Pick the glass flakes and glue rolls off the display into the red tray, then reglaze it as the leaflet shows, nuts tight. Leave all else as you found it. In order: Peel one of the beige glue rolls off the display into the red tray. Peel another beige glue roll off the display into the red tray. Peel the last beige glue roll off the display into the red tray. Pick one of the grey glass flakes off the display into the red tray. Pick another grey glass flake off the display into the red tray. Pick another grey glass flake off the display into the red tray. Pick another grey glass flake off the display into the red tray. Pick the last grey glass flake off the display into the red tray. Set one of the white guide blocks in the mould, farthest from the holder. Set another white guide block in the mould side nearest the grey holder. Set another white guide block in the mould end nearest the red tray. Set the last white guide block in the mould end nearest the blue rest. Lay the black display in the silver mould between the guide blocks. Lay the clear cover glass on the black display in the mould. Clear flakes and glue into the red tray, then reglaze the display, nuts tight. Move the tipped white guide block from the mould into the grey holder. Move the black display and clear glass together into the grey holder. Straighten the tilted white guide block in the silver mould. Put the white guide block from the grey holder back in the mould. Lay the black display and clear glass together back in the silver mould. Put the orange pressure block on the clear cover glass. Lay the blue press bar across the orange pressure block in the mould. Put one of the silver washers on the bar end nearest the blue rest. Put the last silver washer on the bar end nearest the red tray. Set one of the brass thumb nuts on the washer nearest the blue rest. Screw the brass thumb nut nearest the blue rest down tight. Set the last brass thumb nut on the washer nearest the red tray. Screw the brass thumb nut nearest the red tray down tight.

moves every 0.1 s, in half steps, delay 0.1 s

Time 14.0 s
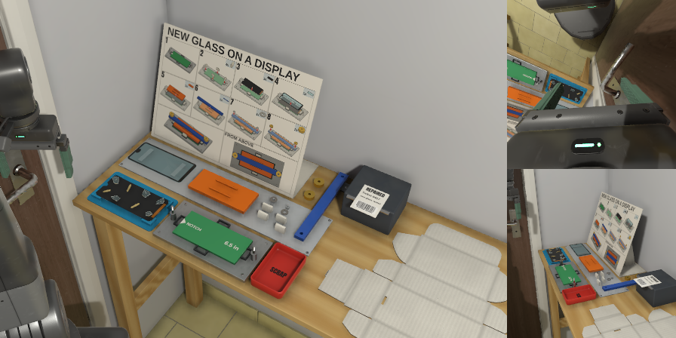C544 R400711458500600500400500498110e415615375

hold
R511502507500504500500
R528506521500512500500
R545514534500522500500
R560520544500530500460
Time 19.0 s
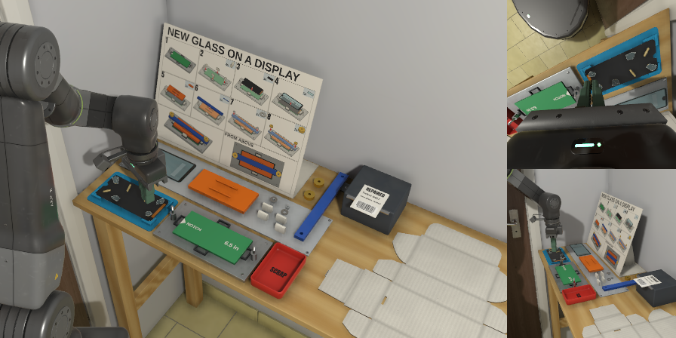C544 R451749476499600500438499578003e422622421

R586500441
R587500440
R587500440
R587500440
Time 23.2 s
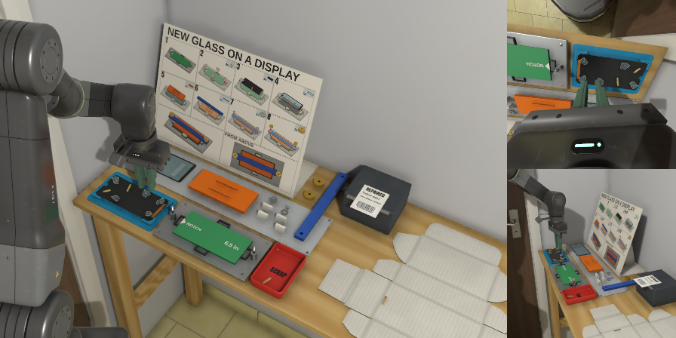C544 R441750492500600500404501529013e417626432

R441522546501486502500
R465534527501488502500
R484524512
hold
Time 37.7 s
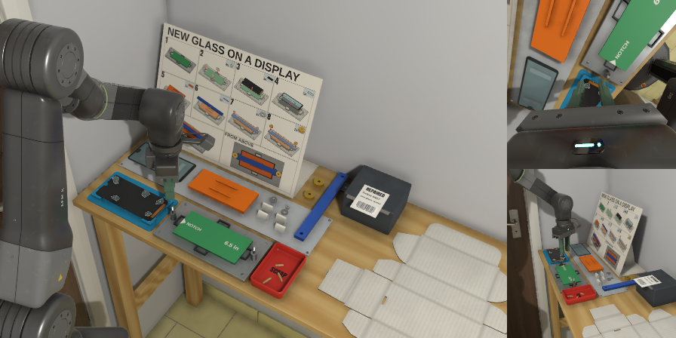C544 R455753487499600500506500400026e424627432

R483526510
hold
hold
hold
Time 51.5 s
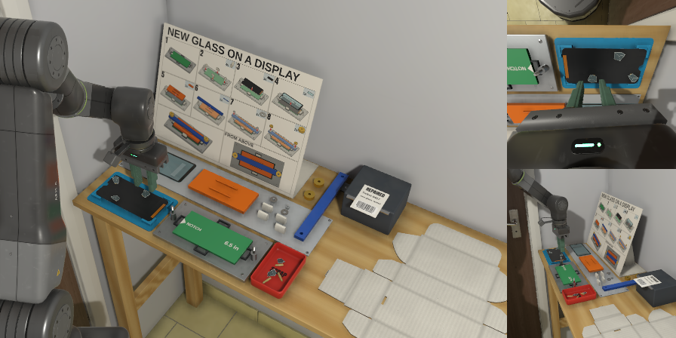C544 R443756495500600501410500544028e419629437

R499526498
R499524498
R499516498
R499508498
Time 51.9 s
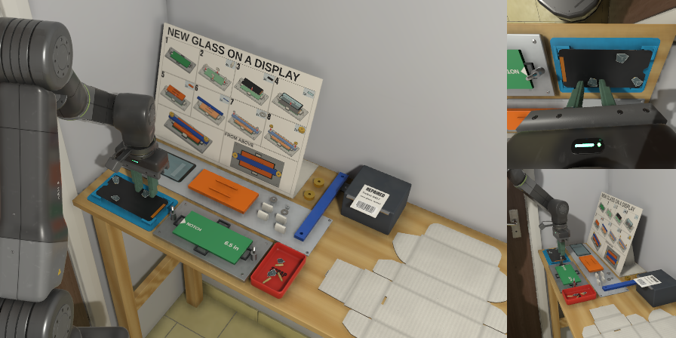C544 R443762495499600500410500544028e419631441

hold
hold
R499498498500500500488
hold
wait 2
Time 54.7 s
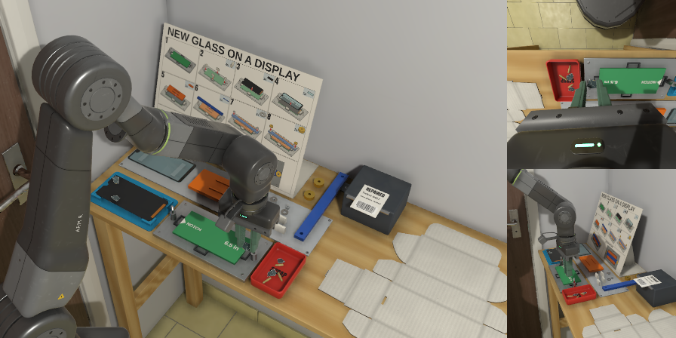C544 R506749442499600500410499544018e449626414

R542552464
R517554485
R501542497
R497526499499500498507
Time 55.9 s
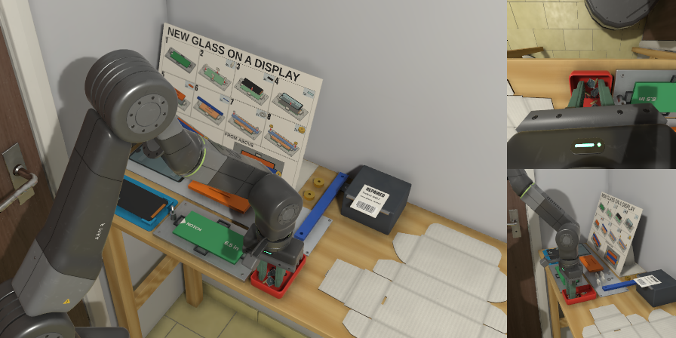C544 R514761435500600500410500544025e457630416

R451460531500506500500
R427474542500506500500
R416490551500506500505
R411498554501508502500
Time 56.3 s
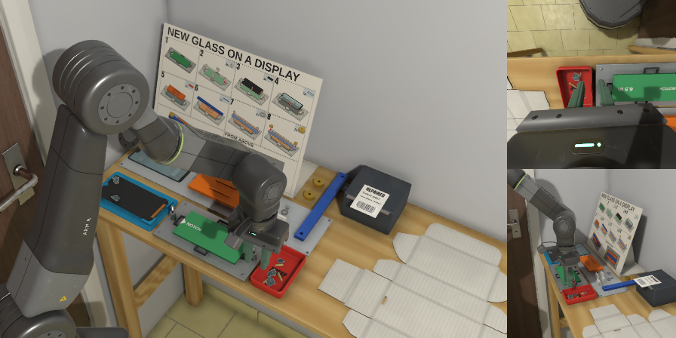C544 R502754443500600499412500548025e445625416

R411500554499508503500
R411500554498508501500
R411500554500508500500
R410498552501506502500
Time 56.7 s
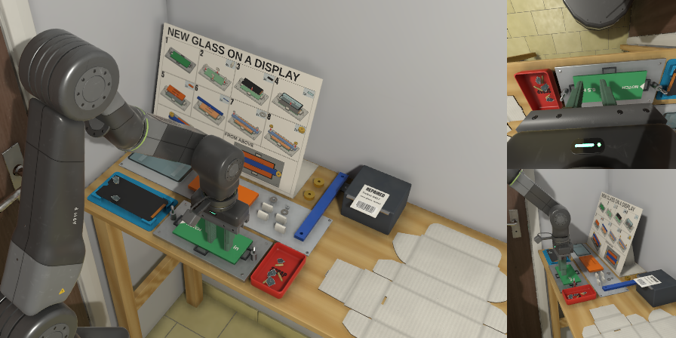C544 R482754455499600498415500553030e435624420

R413498553501506502500
R413500553501508502500
R411500554501508502500
R411498554499506503500
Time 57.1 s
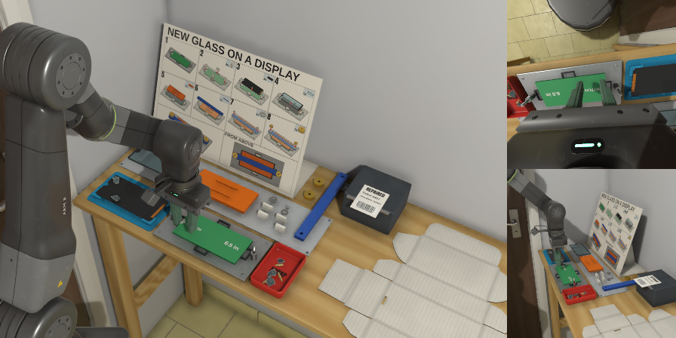C544 R463754466499600499418500558030e426623423

R411498554499506503500
R411500554500508500500
R413500553500508500500
R414498555501506502500
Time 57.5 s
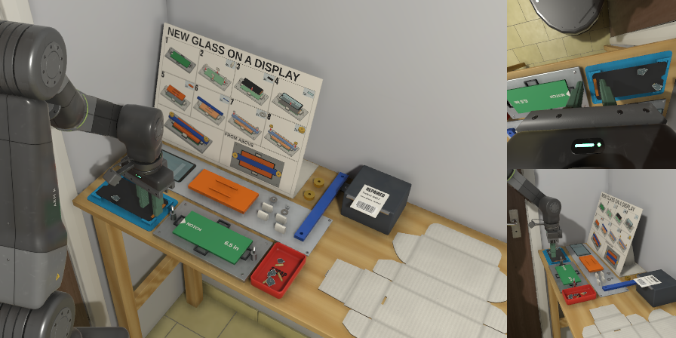C544 R443754478499600498422501562030e418624428

R416500554501506502500
R432506542499506503500
R452512528499504503500
R474508515501502502500
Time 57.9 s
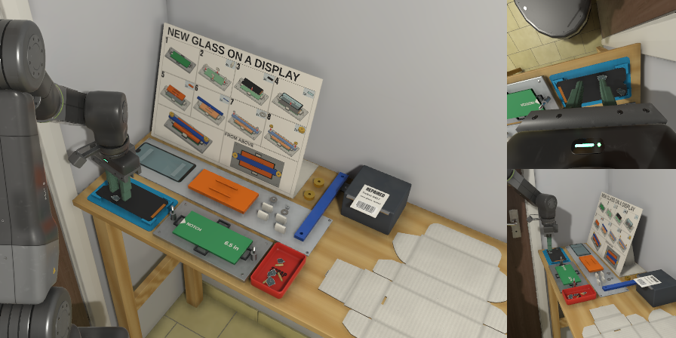C544 R427755489498600497424500565030e411626433

hold
hold
hold
hold
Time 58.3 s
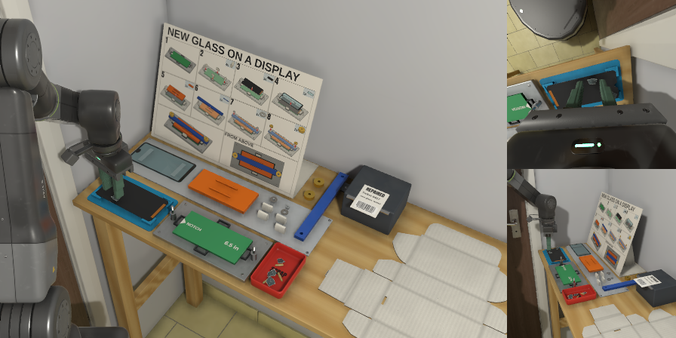C544 R425756490497600497425500566030e411627434

hold
R499510498
R499522498
R499526498
R499522498502502499500
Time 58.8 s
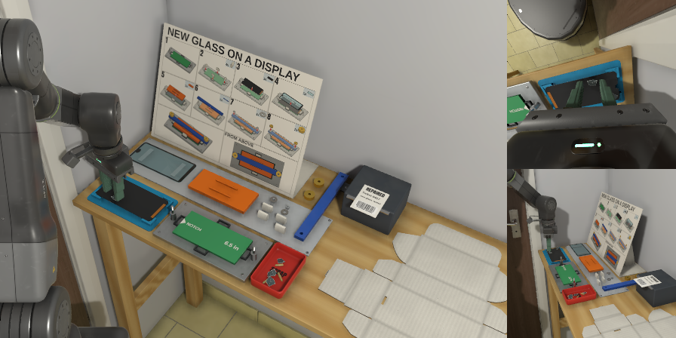C544 R425759490497600498425500566030e411628437

R499516498
R499508498
hold
hold
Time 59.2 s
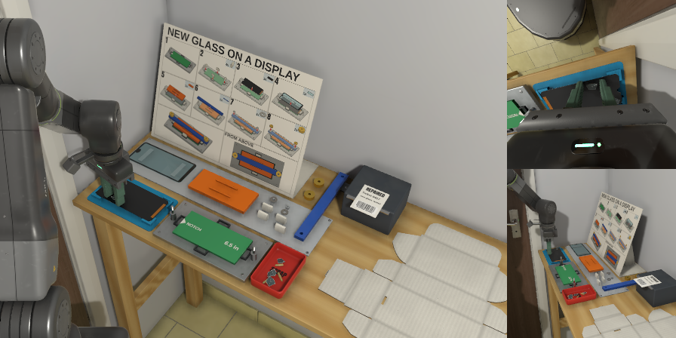C544 R425762490498600498425500567030e410629438

R499498498500500500487
hold
hold
hold
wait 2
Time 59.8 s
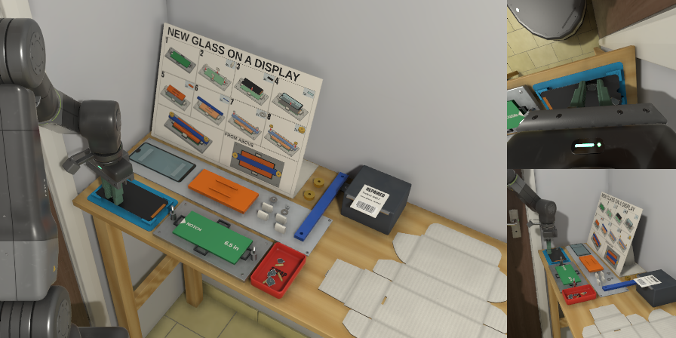C544 R425762490498600498425500566020e410629438

hold
R501500497500500500497
R501500497500500500497
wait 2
R505476497
R515450494
R541440483
R570448469
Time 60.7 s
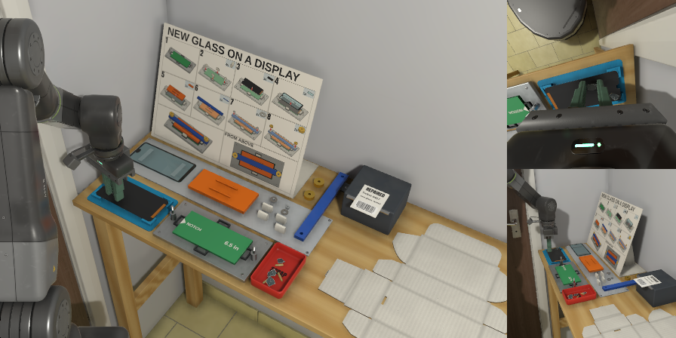C544 R427755489498600498425500566020e413625431

R589468462
R598486457
R599496456
R598498454
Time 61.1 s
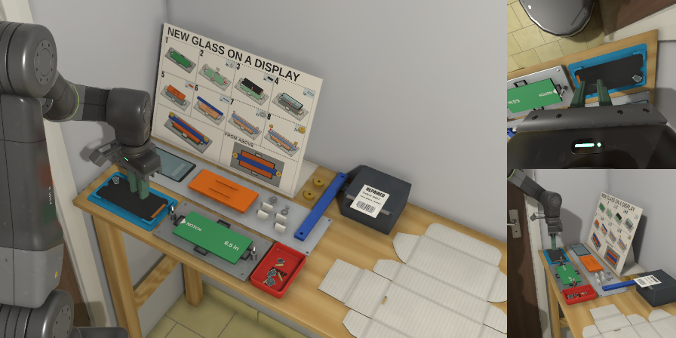C544 R447749481497600498425499567020e421623425

R598500454
R599500456
R598500457
R598500457
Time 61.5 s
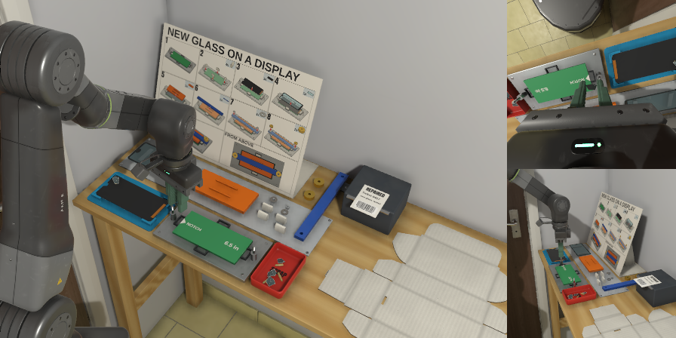C544 R469749471497600498425499567020e431624423

R599500456
R599500456
R599500456
R598498457
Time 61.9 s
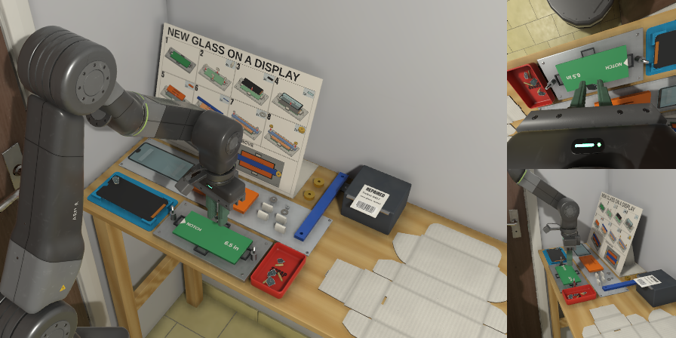C544 R491750462497600498425499567020e442626422

R598498457
R598502457
R593514457
R583528460
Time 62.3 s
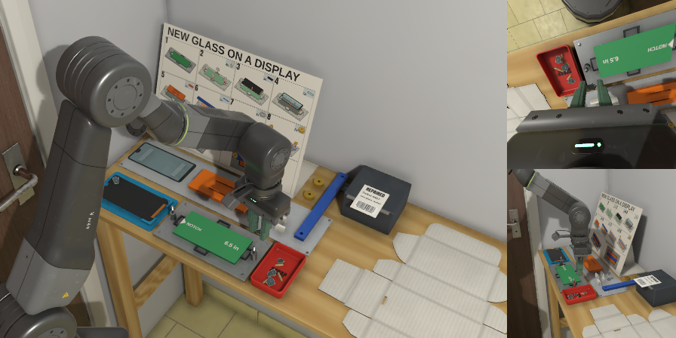C544 R513750453497600498425499567020e455631421

R554542473
R522548487
R504538495
R497526499499500498507
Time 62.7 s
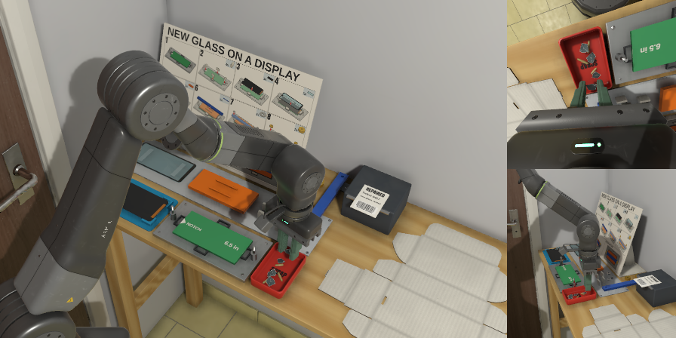C544 R523760448497600498425499566020e464637423

R497512499
hold
hold
hold
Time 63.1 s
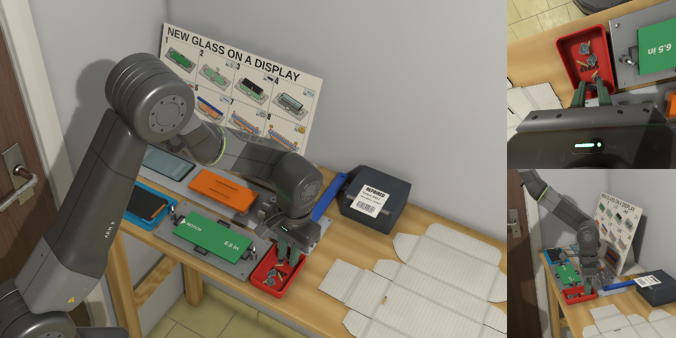C544 R523762448498600498425500566023e464637424

hold
hold
hold
R498482501
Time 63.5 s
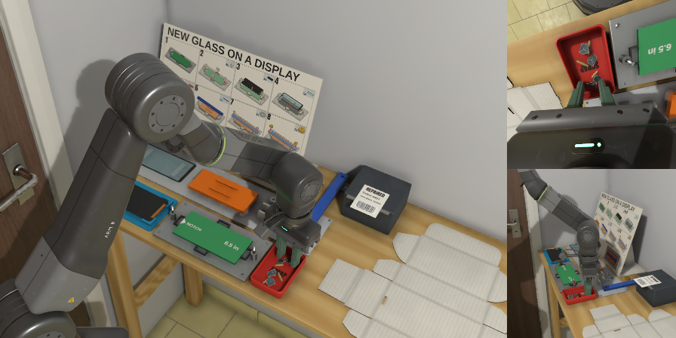C544 R523762448498600498425500566027e464637424

R495464503502496499500
R477448511503488501500
R456444523505480501500
R433460539506474503500
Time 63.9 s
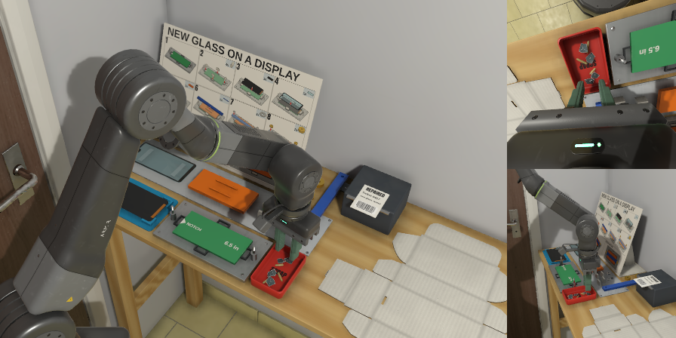C544 R520754450498600499421499562027e457632421

R416480547506472503497
R409492551507472500500
R407498552507472500500
R405500551508472502500
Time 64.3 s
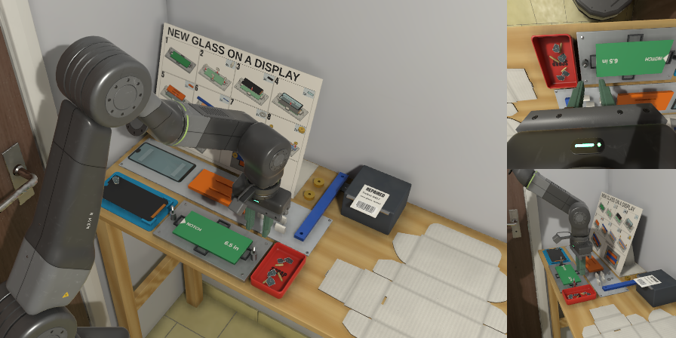C544 R502750460497600503410496544024e445627422

R405500551508472502500
R406498550507472500500
R407498552507472500500
R407498552509472499500
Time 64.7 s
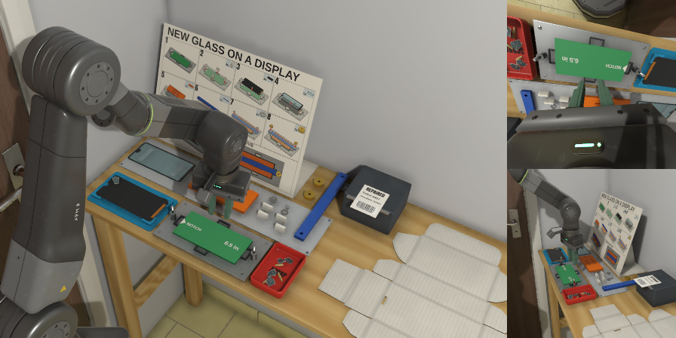C544 R481750472495600508403493523024e435625423

R406498550509472499500
R407498552509474499500
R407498552509474499500
R408498549509472499500
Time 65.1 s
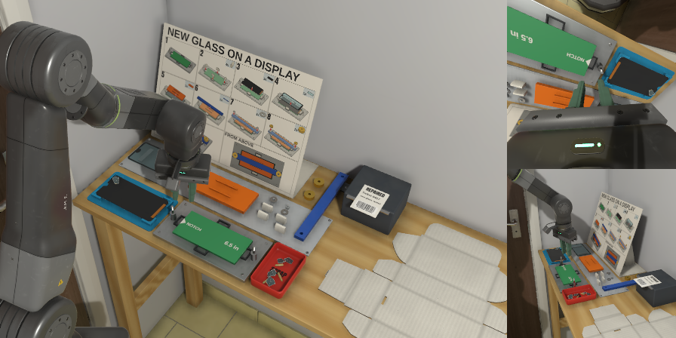C544 R461750483494599513400494502024e426624425

R408498549509472499500
R407500552509472499500
R407500552508472498500
R409502551510472497500
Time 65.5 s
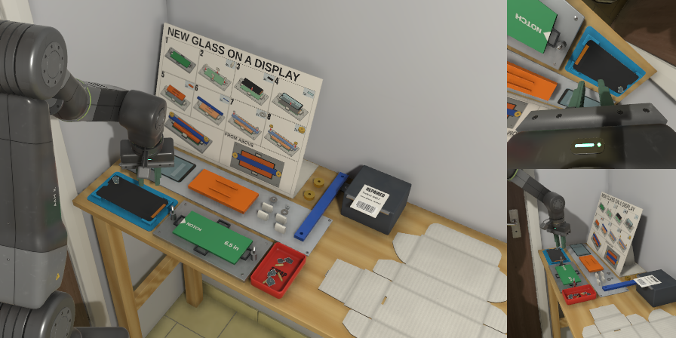C544 R441750495492598517402496480024e418624428

R414508550511474498500
R435522540508478498500
R461534528506484499500
R482524513504492500500
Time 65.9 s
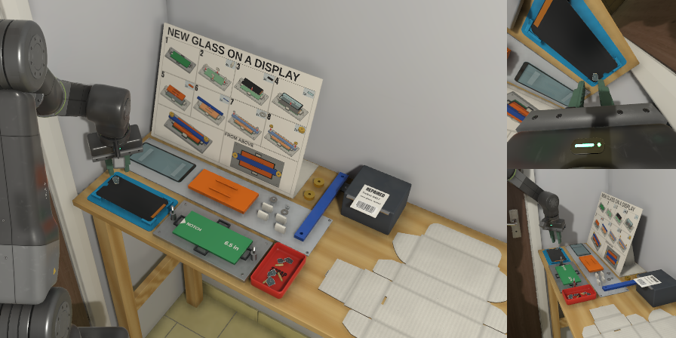C544 R424753505491597521407500462024e412627434

hold
hold
hold
hold
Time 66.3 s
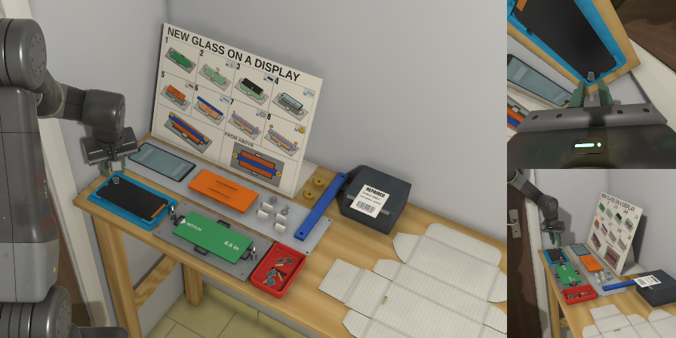C544 R423756506491597522408500460024e412627435

hold
R500510500498498501500
R499522503
R499526505
R498522504
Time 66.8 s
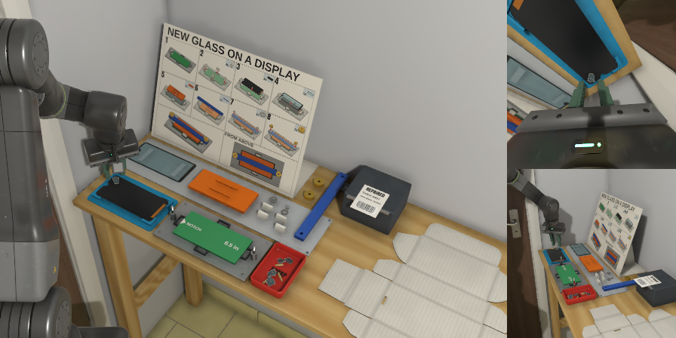C544 R423759506490597521408499460024e412629439

R498514501
R500506500
hold
hold
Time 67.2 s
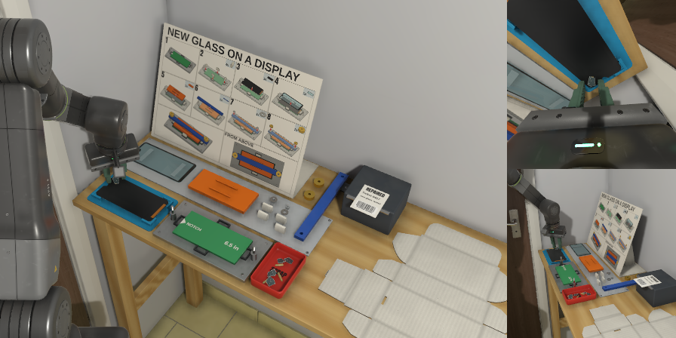C544 R423762507490597521409499460024e412631441

R499500498500500500487
hold
hold
hold
hold
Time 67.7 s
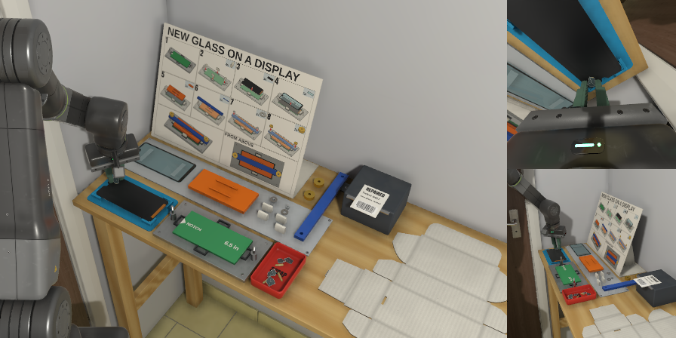C544 R423762507490597521409499460014e412631441

hold
R506476490
R514452480
R538442462
R560448449
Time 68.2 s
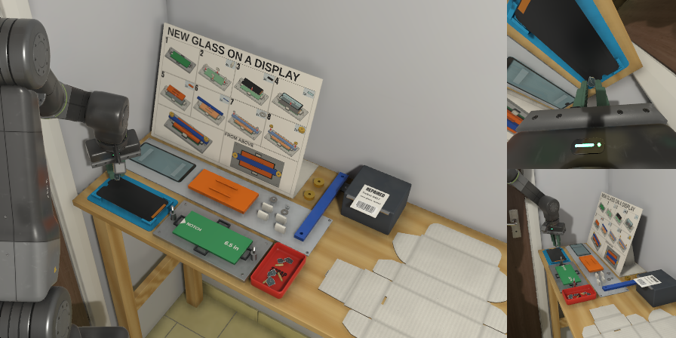C544 R427754503490597522409500460014e414626433

R577466441
R583484440
R587496440
R589498439
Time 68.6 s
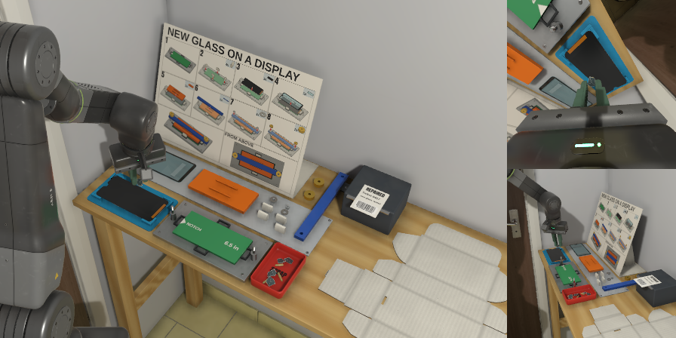C544 R445749490490597522409499460014e421623423

R588498437
R586500438
R587500440
R587500440
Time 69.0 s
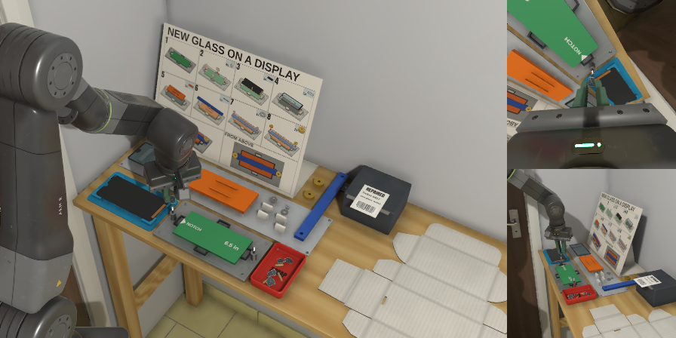C544 R464749477489597522409499459014e429622419

R586500438
R586500438
R587500440
R587500440
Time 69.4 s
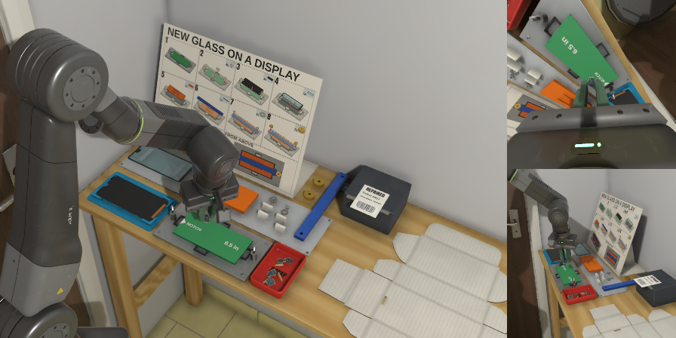C544 R484749463489597522409499460014e439623415

R586500438
R585498439
R586498441
R586502441
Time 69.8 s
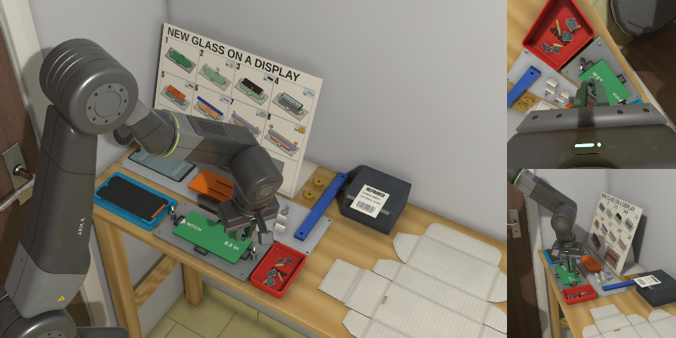C544 R504749450489597522409499460014e449626412

R583514444
R574530452
R547544473
R518548494
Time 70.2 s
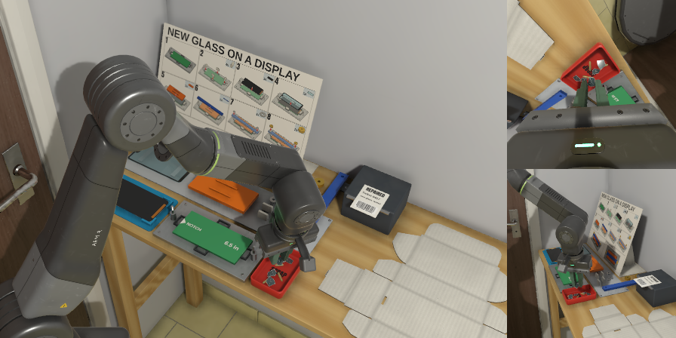C544 R519756440489597522409499460014e462631412

R500538504
R496524505499500498506
R497512502
hold
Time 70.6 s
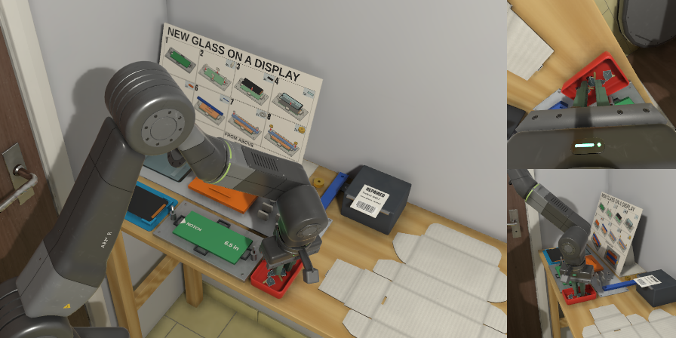C544 R519762441490597521409499459014e466634414

hold
R498498501
hold
hold
hold
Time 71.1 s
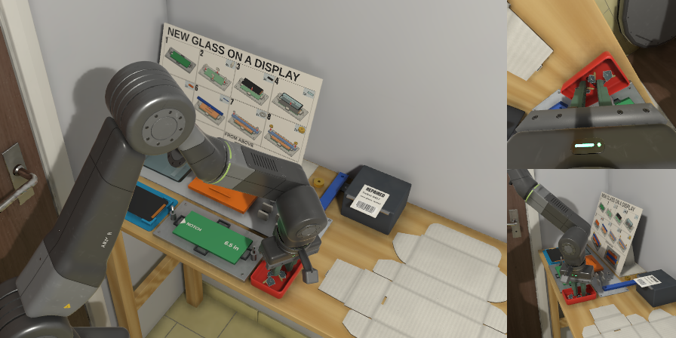C544 R519762441490597521409499459020e466634414

R500484496
R501470495500502500500
R502466499497512502500
R501470509492524502512
R500478523490530503500
